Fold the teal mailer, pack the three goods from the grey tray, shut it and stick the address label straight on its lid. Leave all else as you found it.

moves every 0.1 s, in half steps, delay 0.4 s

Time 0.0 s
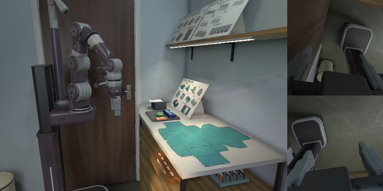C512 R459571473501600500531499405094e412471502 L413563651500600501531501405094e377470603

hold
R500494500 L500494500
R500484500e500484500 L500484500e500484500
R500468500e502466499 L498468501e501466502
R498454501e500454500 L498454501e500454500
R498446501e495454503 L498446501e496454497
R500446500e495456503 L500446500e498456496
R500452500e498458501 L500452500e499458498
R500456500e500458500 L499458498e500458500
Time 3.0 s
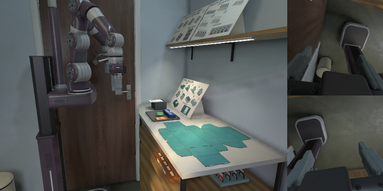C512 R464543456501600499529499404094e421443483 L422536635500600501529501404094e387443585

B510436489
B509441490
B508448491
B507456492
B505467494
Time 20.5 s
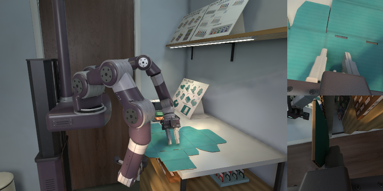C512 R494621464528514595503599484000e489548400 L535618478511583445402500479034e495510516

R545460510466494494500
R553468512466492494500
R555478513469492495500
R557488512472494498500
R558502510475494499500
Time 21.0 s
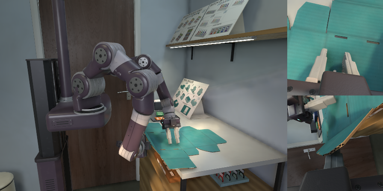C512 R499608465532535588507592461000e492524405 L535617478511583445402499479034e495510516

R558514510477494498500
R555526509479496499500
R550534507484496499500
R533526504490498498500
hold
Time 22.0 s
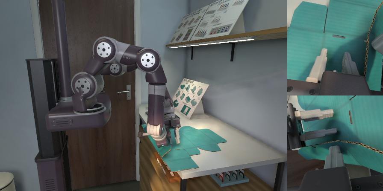C512 R521610470526564573516571432000e499505428 L535618478513583446402501479034e495510516

R509510500498502501500
R512514501
R512514501497500499500
hold
R509510500
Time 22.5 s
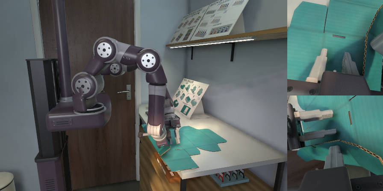C512 R521610470526564572516571432000e499505428 L535618478512583446402501479034e495510516

R509510500498502501500
R509510500
R509510500
R509512500
R509512500496502502500
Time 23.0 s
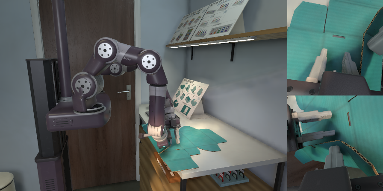C512 R522611470525564572516571431000e499506428 L535618478513583445402501479034e495510516

hold
R507510501
R507510501
hold
R507508501
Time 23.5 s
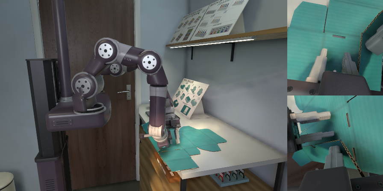C512 R522612470525565571515570430000e500506429 L535618478513583445402501479034e495510516

R506508499497500499500
hold
R507508501
hold
R507508501
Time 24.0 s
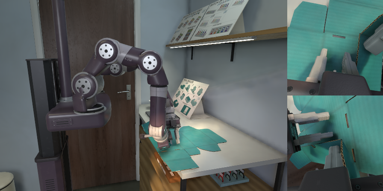C512 R522613470525566571515570430000e500507429 L535618478512583445402501479034e495510516

hold
hold
hold
hold
hold
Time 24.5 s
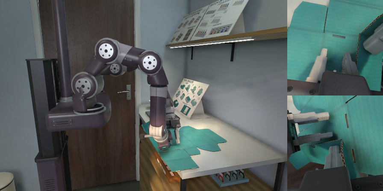C512 R523613470525566571516569430000e500507429 L535618478513583446402501479034e495510516

R489490496504502500500e485496492
R472470493511504499500e478484482 Le500508496
R458460491513504500500
R452460492516504501500
R442472490522504500500
R430488487529506501500
R421508487539508503500
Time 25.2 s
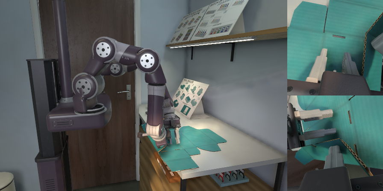C512 R519609469527563573515572433000e497505428 L535618478512583445402500479034e495510516

R428522484540508505500
R458534467518500505500
R490540447491488504500
R507542437478482504500
R514540438474482506500
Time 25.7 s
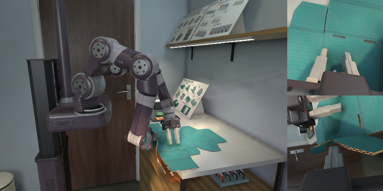C512 R503606465530543585510587452000e494510414 L535618478512583445402500479034e495510516

R528522451482488504500
R545504469
R554492487498494505500
R556486502500490509500
R553484519502486508500
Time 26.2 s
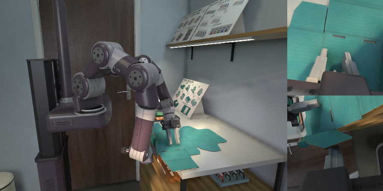C512 R502616451520552583512583446000e492518401 L535618478512583446402500479034e495510516

R550486534503486510500
R539488548501486511500
R527488556500486509500
R512492557500486509500
R499496554500486509500
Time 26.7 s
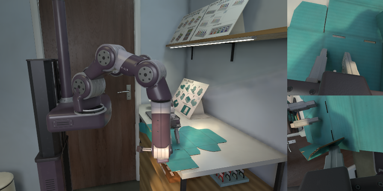C512 R516613451509553584512583446000e499515406 L535618478512583446402500479034e495510516

R487498551500484509500
R474502548500484509500
R463504542501488506500
R458506533500492504500
R471504518
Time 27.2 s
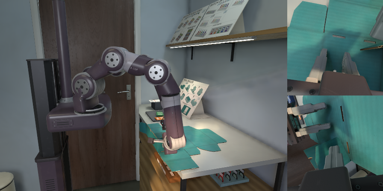C512 R521612465492554584511584447000e506515419 L535618478512583446402500479034e495510516

R487502506501498502500
hold
hold
hold
hold
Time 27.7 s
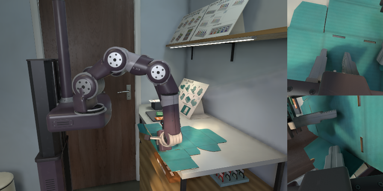C512 R513613473482553583512585448000e507515427 L535618478512583445402500479034e495510516

R501498502
hold
hold
hold
R528492480501502497500
R555484458501506493500
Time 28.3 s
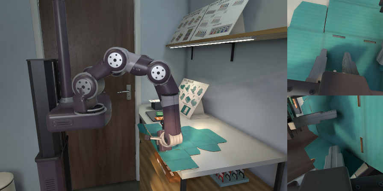C512 R513613473482553583511585448000e507516427 L535618478512583445402500479034e495510516

R551486444500512491500
R529492440501516488500
R501496428506520488500
R476498427511524490500e462512425 Le503510501
R447500450514524491500
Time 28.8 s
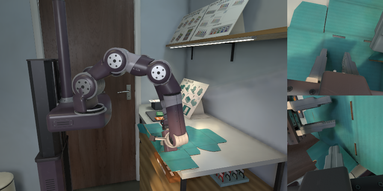C512 R521611468486553584513585448000e508515423 L535618478512583445402500479034e495510516

R428504484514522491500
R419506512514522491500
R420504532514524491500
R435490554514524491500
R459476566511522490500
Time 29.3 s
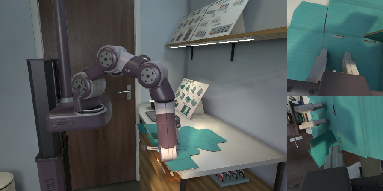C512 R516611452507546588511588453000e501516407 L535618478512583446402500479034e495510516

R498470552497510493500
R531470527482500495500
R540476514479496497500
R533484509483496497500
R520490504
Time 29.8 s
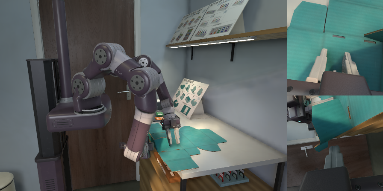C512 R500609463529535589509592461000e493522404 L535618478512583446402500479034e495510516

R507496501497498499500
hold
hold
R486502498507502501500 L484490517500498500504
R472504489514502502500 L470472539500498500521
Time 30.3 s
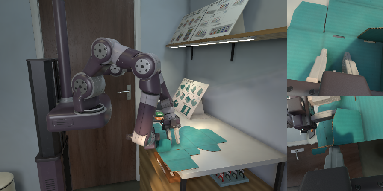C512 R508604466528546584512585449000e495509415 L535618478512583445402500479034e495510516

R468494456513496498500 L463472558
R475478421506490495500 L453486569498500501517
R501468404501486493500 L449496573499498503500
R533466411499484494500 L451500573501498502503
R565468427499482494500 L456514570
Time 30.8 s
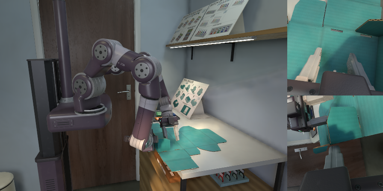C512 R505605463527541587511588454000e495512411 L532615483513583446403501478055e494506518

R584472448500482496500 L463524562500498500500
R599482479500484496500 L476526538
R603490506501486493500 L489516514501500497500
R605494520501486493500 L496504500504500485500
R605494525501486493500 L496500500508500474500
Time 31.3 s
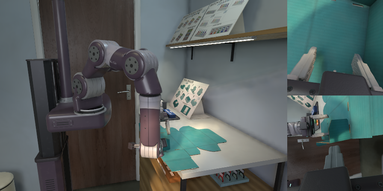C512 R513597441518539590523588458000e490508396 L520616501513583446403500476075e492501531

R609496528501486493500 L493498499509500467500
R609500528500486491500 L493498499509502464500
R598520528498486492500 L494498501509502464500
R584542531499486494500 L494498501509500467500
R550574529501488493500e518574518 L495500503506500480500e514512493
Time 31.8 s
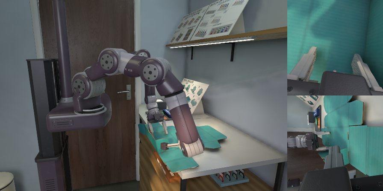C512 R540595444506538592533587463000e503513404 L518617504525582448404514476075e492502534

R515590531501490493500
R490574549502492495500 L498504501
R482528564
R483478539498504496500
R481456507498506496500
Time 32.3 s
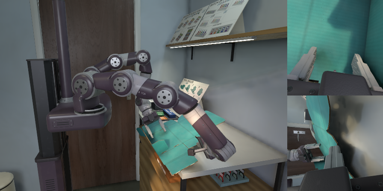C512 R560604451496538592542585467000e513535411 L517616504545576453411539478074e492503532

R478448495498508496500
R474450501496510495500e461442506 Le504504498
R472454516496512495500
R465454533495512494500
R463462547495512494500
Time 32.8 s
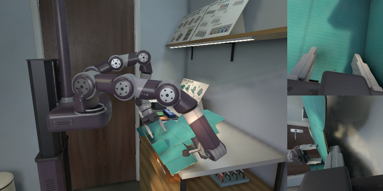C512 R556606459496538593545583468000e515534416 L517616504545576453411539478074e493503532

R472478551496508495500
R482494555492506497500
R488506557488506497500
R492516553486504498500
R495524545486504498500
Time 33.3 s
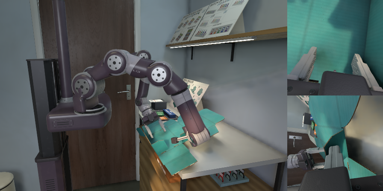C512 R549597466509541591545580459000e508517419 L517616504545576453411539479074e493504532

R497532535486504498500
R498536528486504498500
R499524516
hold
hold
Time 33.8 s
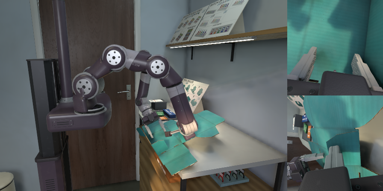C512 R547601479514551585545573449000e506511430 L517616504544576453410539478074e493503532

hold
R497472479507498501500
R497448457514496502500
R502450439520494504500
R505464436518490500510
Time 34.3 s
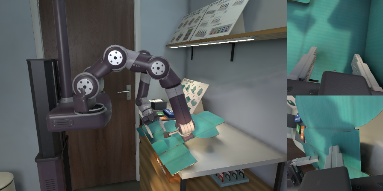C512 R547605482516555582544570445000e507512434 L517616504544576453410538478074e493503532

R497458453501478484500
R484444472484468463509
R468440489475464452500
R457450498474462450509
R447478510472462451500
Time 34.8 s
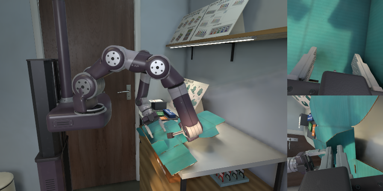C512 R547594468509546589551574457010e506509423 L517616504544576453410538478074e493503533

R441506520472460451509
R441526524473462453500
R443536525473462453510
R444542527472462451500
R447542528472462451509e458502538 Le502502499
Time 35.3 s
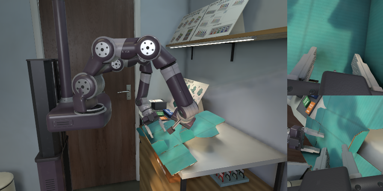C512 R538585467506560580586538465037e498494425 L517616504544576453410539478074e493504532

R454546529472462451500
R464548531473464453510
R474552535475466457500
R486556536479470461509
R499556538487482477500
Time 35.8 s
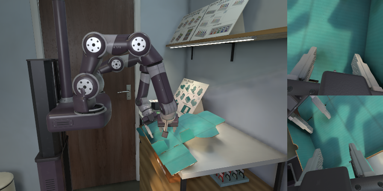C512 R524596474511574566599490495056e489490434 L517616504544576453410539478074e493503532

R506554539496494491500e517548532
R508542531e520538524 Le501504497
R507528519 L499502503
R505514511 L495492507
R502508508 L487480515501498502500
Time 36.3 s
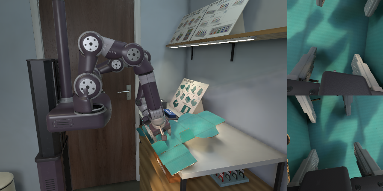C512 R520611484520580557590461522075e482500444 L517616504544576453410539478074e493504532

R501502506 L480462527486488513500
R501502506 L481448538470478526500
L490446549461472534500
L504452554459472535500
L519462558461472534500
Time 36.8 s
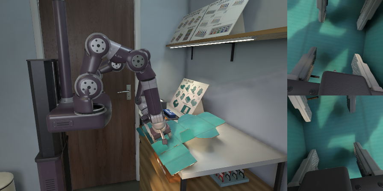C512 R521616488521580557589461522075e485506448 L515614506544576453410537476075e492501534

L528466558462472536497
L530470559460472537500
L535472559461472534500
L537476558461472534500
L539478557461470534500
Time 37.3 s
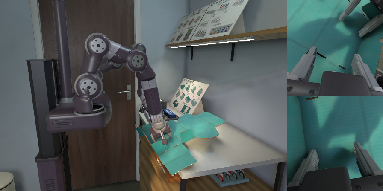C512 R521616488520580556589461522075e485506448 L516601521535568436416492446075e484494554

L544488554461470534500
L550500549461470534500
L554518538461470534500
L553534528461470534500
L553544517461470534500
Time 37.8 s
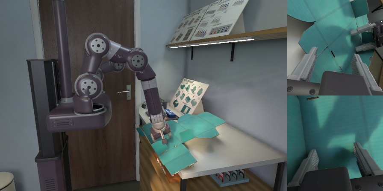C512 R521616488520580556589461522075e485506448 L525595535534555424438452438072e481499565

L548546503464472531500
L538530464480488518500
L527512423497506508500
L523502400507514501500
L520500404507514501500
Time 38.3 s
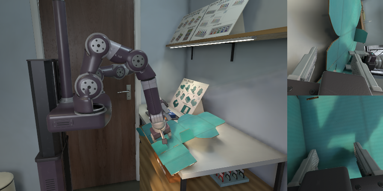C512 R521616488520580556590462522075e485506448 L540604543540536416478415453072e484526572

L511500439504510500500
hold
L499498498
hold
R501502502500500500500 L499496498500500496491
